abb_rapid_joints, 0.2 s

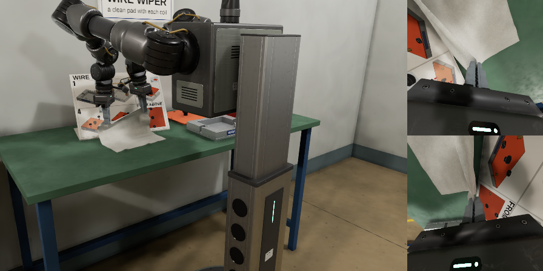R joints 106 -12 -125 72 -67 25 -97, 550 -13 118, 0 -16 -99, 100 0 0, 2. L joints 108 16 -131 95 -52 15 -150, 550 176 95, 0 -2 -100, -68 73 -1, 3. Torso joints 784. Base. Camera -685 864 481, 66 -68 -31, -71 -70 2
T_ROB_R: MoveAbsJ [105.9,-12.4,-125.0,72.3,-67.5,25.0,-97.3], vmax, fine, tool0;
T_ROB_R: g_MoveTo 1.9;
T_ROB_L: MoveAbsJ [108.3,16.2,-131.1,95.2,-51.8,14.8,-149.6], vmax, fine, tool0;
T_ROB_L: g_MoveTo 2.5;
Set_torso [783.5];
Set_base [0.0,0.0,0.0];

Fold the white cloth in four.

T_ROB_R: MoveAbsJ [105.5,-11.1,-123.9,76.5,-67.8,22.6,-94.3], vmax, fine, tool0;
T_ROB_R: g_MoveTo 0.2;
T_ROB_L: MoveAbsJ [108.2,16.9,-131.1,98.7,-52.5,12.1,-149.1], vmax, fine, tool0;
T_ROB_L: g_MoveTo 1.1;
